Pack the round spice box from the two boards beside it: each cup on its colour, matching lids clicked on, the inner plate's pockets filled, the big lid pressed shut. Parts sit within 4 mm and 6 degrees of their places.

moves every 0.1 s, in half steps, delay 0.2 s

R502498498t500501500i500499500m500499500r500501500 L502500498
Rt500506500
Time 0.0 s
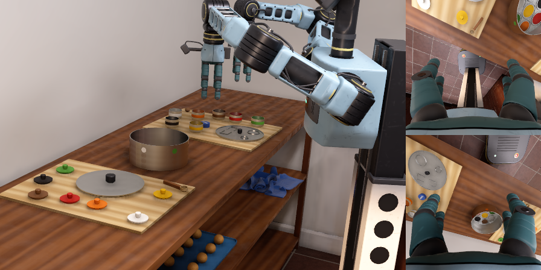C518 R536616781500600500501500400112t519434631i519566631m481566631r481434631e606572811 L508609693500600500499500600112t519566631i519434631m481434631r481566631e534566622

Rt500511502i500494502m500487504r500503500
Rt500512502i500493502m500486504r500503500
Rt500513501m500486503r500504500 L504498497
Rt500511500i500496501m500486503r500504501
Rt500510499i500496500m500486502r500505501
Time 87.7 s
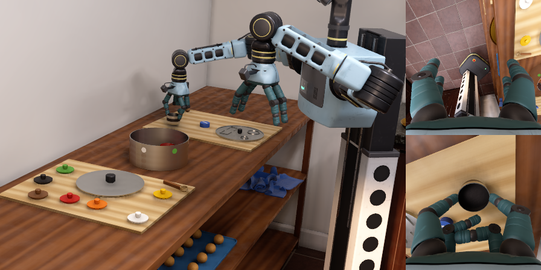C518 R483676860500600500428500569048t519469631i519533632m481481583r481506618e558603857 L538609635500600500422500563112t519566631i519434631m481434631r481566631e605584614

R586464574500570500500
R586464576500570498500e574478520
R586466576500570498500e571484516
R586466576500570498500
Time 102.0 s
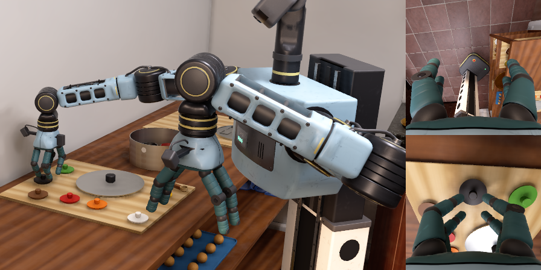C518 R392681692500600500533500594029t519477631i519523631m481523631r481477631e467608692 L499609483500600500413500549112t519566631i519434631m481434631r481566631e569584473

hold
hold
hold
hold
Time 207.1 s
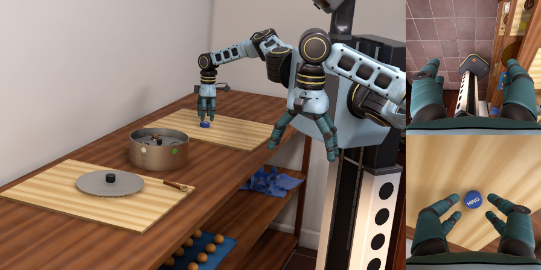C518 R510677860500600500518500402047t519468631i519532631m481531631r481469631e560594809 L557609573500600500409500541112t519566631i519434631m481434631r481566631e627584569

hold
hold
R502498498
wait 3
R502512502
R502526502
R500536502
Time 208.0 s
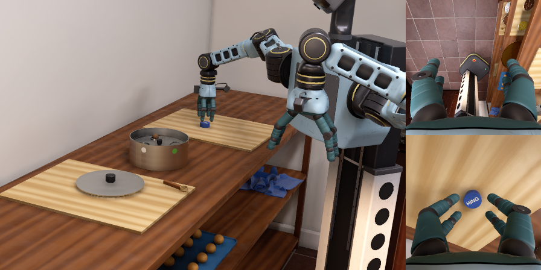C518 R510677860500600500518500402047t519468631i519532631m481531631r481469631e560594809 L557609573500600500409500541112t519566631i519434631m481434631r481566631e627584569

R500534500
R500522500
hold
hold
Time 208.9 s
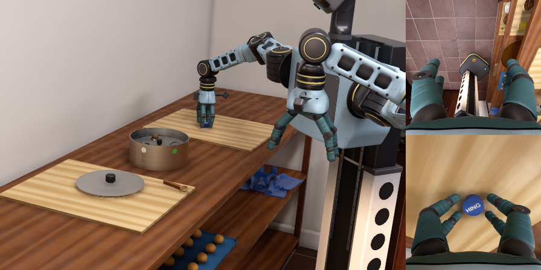C518 R510684860500600500518500402042t519471632i519530631m481529631r481471631e558597809 L557609573500600500409500541112t519566631i519434631m481434631r481566631e627584569

Rt500507497i500490497m500490497r500510497
Rt500515494i500479492m500479492r500521492
Rt500521491i500472486m500471486r500528486
Ri500473486m500472486r500527486
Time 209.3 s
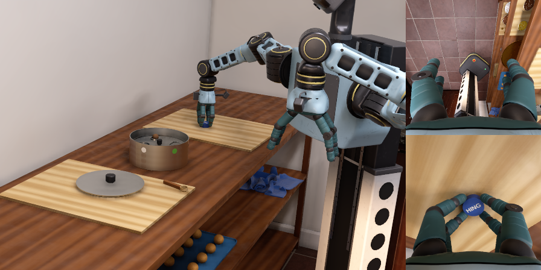C518 R510684860500600500518500402020t519482630i519518630m481518630r481482630e558597809 L557609573500600500409500541112t519566631i519434631m481434631r481566631e627584569

R502494498t499516493i500474487m500474487r500526487
R496480488t499513495i500476489m500477489r500523489
R490466473t499512495i500478490m500478490r500522490
R476458445498498500500t499511496i500479491m500480491r500521491
R462456417498496500500i500480491r500520491
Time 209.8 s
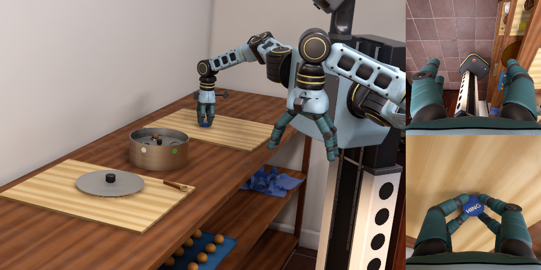C518 R510683860500600500518500402014t520486629i519516630m481515630r481484630e558597809 L557609573500600500409500541112t519566631i519434631m481434631r481566631e627584569

R448456390498494500500t499510496m500481491
R439456375500494500500i500481492m500482492r500519492
R436458368500494500500i500482492m500483492
R434458366498494500500t499509497i500482493m500484493r500518492
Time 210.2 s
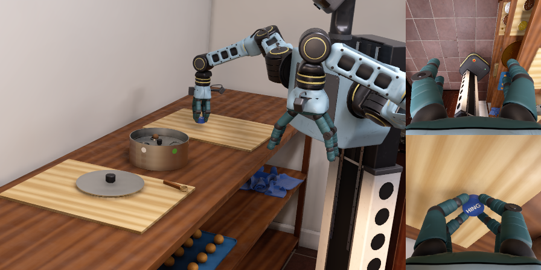C518 R504676848500600500520500402014t520486629i519516630m481515630r481484630e562590809 L557609573500600500409500541112t519566631i519434631m481434631r481566631e627584569

R434458366498494500500
R436458366498494500500
R436460366498492500500i501483493
R436460366t499508497i501483493m501485494r501517493
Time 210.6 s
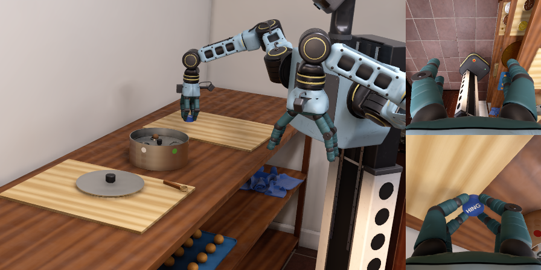C518 R492669825500600501524501403014t520486629i519516630m481515630r481484630e561585808 L557609573500600500409500541112t519566631i519434631m481434631r481566631e627584569

R434462366496492501500
R434464366i501484493m501486494r501516493
R434474366498494500500t499507498i501485494m501487495
R434484364498494500500t499506498i501485494m501488495r501516494
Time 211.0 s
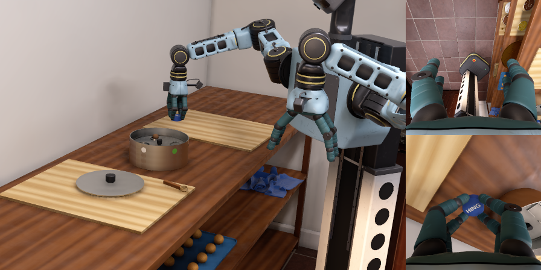C518 R481662803500600501527501404014t519486629i519516630m481514630r481484630e554586808 L557609573500600500409500541112t519566631i519434631m481434631r481566631e627584569

R434496364498492500500i501485494m501488495r501515494
R434504364498492502500
R439510372t499505498i501486495m501490496r501514494
R445510385500494502500i501487495m501490496r501514494
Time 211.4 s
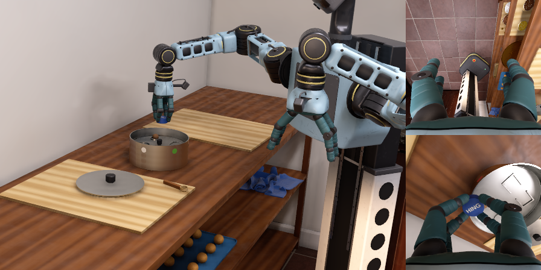C518 R469659780500600500531500405014t519486630i519516630m481514629r481484630e540591805 L557609573500600500409500541112t519566631i519434631m481434631r481566631e627584569

R458508407i501487495m501491497r501514495
R470506434i501487495m501491497r501514495
R484502462i501485494m501489496r501515494
hold
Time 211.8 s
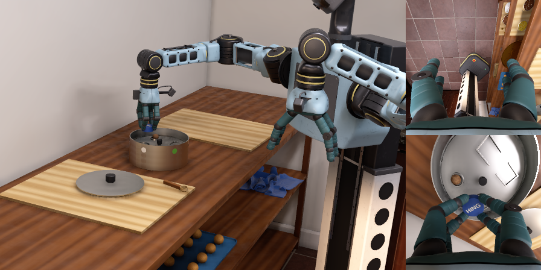C518 R459661759500600500534500406014t519486630i519517630m481514630r481483630e525600797 L557609573500600500409500541112t519566631i519434631m481434631r481566631e627584569

hold
Rt499508498i501485494m501487495r501516494
Ri501485494m501486494r501517493
Rt499509497i501484494m501485494r501517493
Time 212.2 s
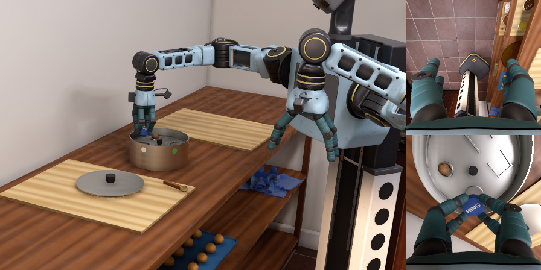C518 R457661754500600500535500406015t519484630i519516630m481515630r481484630e522602795 L557609573500600500409500541112t519566631i519434631m481434631r481566631e628584569

Ri501485494m501486494r501516493
Ri501485494m501487494r501516493
R502498502t499508497i501486494m501487495r501515494
Ri501486494m501487495r501515494
Ri501486494m501487495r501515494
Ri501486494m501487495r501515493
Ri501486494m501487495r501515493
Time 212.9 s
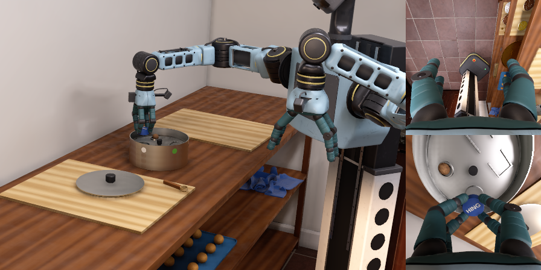C518 R457661755500600500535500406016t519484630i519516630m481515630r481484630e522602795 L557609573500600500409500541112t519566631i519434631m481434631r481566631e628584569

hold
Ri501485494m501487495r501515494
R502508500497500507500i501485493m501486494r501516493
R502524498494500515500i501485493m501486494r501516493
R502538498491500522500i501485493m501486494r501516493
R504544499491500520500i501485493m501486494r501516493
R504540501494498515500t499509497i501484493m501486494r501516493
